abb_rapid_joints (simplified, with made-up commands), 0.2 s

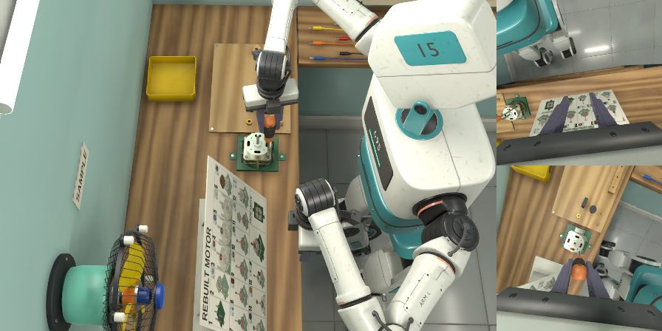R joints 116 49 -101 122 -71 89 159, 360 -184 222, 0 0 -100, -100 -5 0, 31. L joints 109 48 -79 121 -66 104 -111, 339 177 283, 0 0 -100, 16 99 0, 51. Torso joints 371. Base. Camera 526 628 1578, -6 -46 -89, -99 14 -1
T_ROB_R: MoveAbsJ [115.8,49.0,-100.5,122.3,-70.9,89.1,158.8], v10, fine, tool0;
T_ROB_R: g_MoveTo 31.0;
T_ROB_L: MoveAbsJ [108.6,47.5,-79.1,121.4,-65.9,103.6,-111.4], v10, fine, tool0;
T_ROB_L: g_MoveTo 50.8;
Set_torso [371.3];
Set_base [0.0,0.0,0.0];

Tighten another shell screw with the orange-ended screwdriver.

T_ROB_R: MoveAbsJ [115.8,49.0,-99.9,122.1,-70.5,89.7,155.4], v20, fine, tool0;
T_ROB_R: g_MoveTo 21.9;
Set_base [-0.1,0.0,0.0];
